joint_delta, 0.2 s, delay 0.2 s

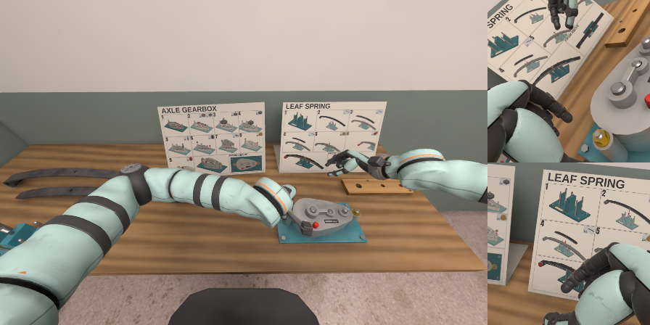R joints 56 96 -68 122 67 -22 92, 471 -272 191, 11 63 -77, 98 -17 -1, 15, tips 12 20 104, 13 59 105, 5 37 62. L joints 74 18 -72 115 63 -99 115, 361 -129 145, -3 -18 -98, -90 44 -6, 33, tips 13 -8 104, 13 -70 106, 6 -37 62. Torso joints 279. Base. Head 0 41. Camera 123 -2 587, 69 0 -73, 0 -100 0

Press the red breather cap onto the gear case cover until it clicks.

R500501499500501502498499t500500500i500500500m500500500 L401728582643503575500501t500499500i500500500m500500500 B500500500
